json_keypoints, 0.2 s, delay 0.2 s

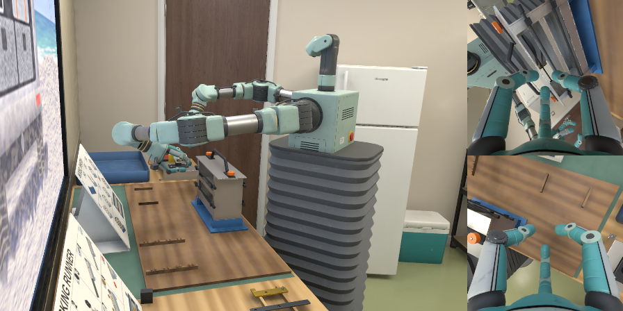R 605 108 239, 0 50 -87, 64 -66 -39, 38, tips 0 -27 146, 23 14 146, -24 14 146. L 404 365 230, -56 -67 -49, 32 37 -87, 25, tips 0 21 146, 18 -10 147, -17 -10 146. Base. Camera -476 1491 611, 50 -83 -23, -85 -52 4
{"right": {"points": [605.7, 47.5, 343.4, 586.7, 126.8, 250.6, 623.9, 88.2, 228.3], "thumb": [0.0, -26.8, 146.2], "index": [23.4, 13.6, 146.1], "middle": [-23.6, 13.9, 146.5]}, "left": {"points": [470.7, 445.8, 287.9, 411.1, 373.2, 209.9, 396.7, 356.6, 249.4], "thumb": [0.0, 21.1, 146.5], "index": [17.7, -10.2, 146.8], "middle": [-17.4, -10.3, 146.4]}, "base": [0.0, 0.0, 0.000]}

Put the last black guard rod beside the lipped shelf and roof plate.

{"right": {"points": [606.5, 46.7, 347.6, 587.4, 125.9, 254.8, 624.8, 87.1, 232.4], "thumb": [0.0, -26.1, 146.0], "index": [23.3, 13.6, 146.2], "middle": [-23.8, 14.6, 146.4]}, "left": {"points": [455.9, 484.4, 356.7, 407.1, 425.7, 261.4, 387.8, 403.5, 295.7], "thumb": [0.0, 21.4, 146.6], "index": [17.0, -10.6, 146.9], "middle": [-16.8, -9.8, 146.6]}, "base": [0.1, 0.0, 0.000]}
